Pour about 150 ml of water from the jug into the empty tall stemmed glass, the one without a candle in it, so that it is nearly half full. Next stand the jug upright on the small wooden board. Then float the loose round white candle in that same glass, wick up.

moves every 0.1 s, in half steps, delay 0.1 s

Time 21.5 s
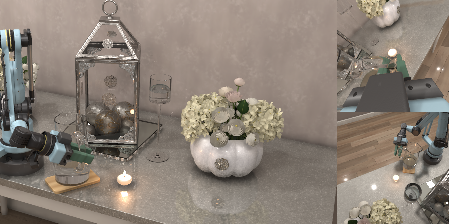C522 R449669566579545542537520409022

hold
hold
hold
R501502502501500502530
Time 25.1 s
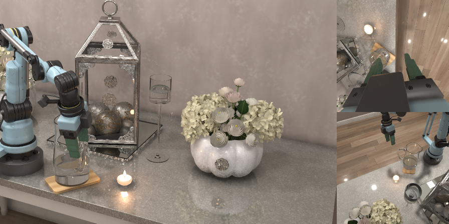C522 R446650547505597524477525406059

R578488589476560507503
R569506606481560495500
R558524614485556490504
R546544614486554487500
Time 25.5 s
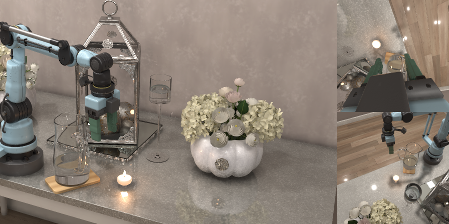C522 R461647563503600506440507420059

R538562607486554487500
R528582594484552488500
R522596579477550492503
R515604556467548494500
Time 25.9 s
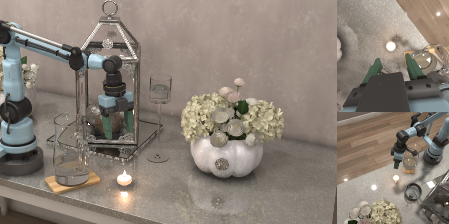C522 R469659584511599492416505446063

R513606536458548494503
R509596516450544494500
R506580506449538492500
R502554499458528491500
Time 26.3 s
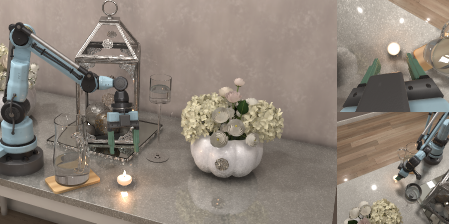C522 R472679593508592462403498475069

R501532497472518491500
R499514498
hold
R500500500500500500500
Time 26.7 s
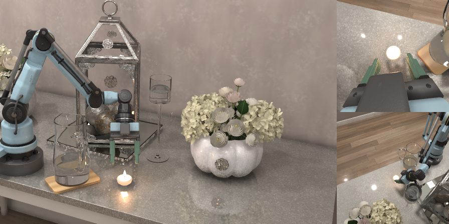C522 R472687592507581442401500489069

hold
hold
R500506496
R501514490
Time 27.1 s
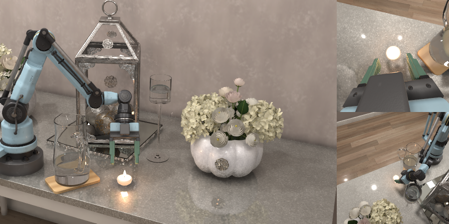C522 R472687592507581441401500489069

R503526480
R501534474
R501538469
R501538469
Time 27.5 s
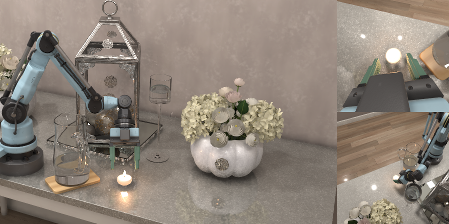C522 R473692589507581442401500489069

R502532476
R501520486
R501510493
hold
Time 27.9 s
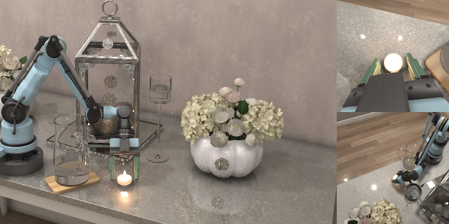C522 R473698584507581441401500489069

hold
R500500500500500500475
hold
hold
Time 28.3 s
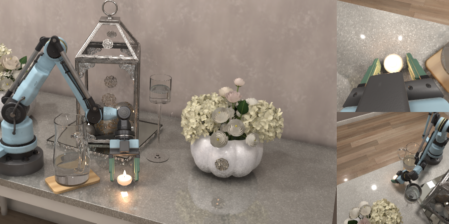C522 R473698584507581442401500489069

hold
hold
hold
hold
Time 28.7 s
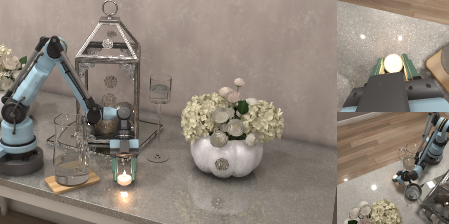C522 R473698584507581442401500489048

hold
R501490502500500500495
R502478503
R504456507497496499500
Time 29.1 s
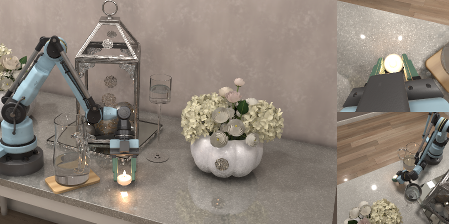C522 R473698584507581442401500489048

R509434511494492497500
R514412517489482493500
R518398520485472490500
R523390524484462488500
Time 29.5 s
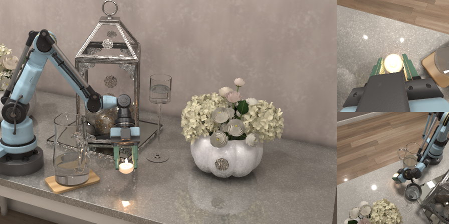C522 R475686586512578439401502483048

R527390528484454488500
R529394532489448488500
R529400534492444491500
R529406534499444494500
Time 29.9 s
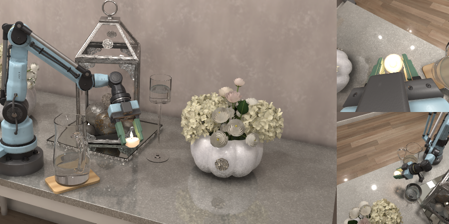C522 R480664592536571439411507455048

R527408535500442496500
R524408535503444494500
R522404536503444494500
R524398539503446494500
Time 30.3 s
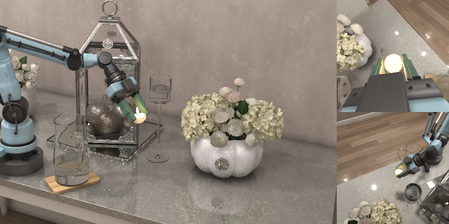C522 R485645599559569458435510424048

R525392544503448494500
R526396554501450497500
R528406565497452502500
R532428581494454510500
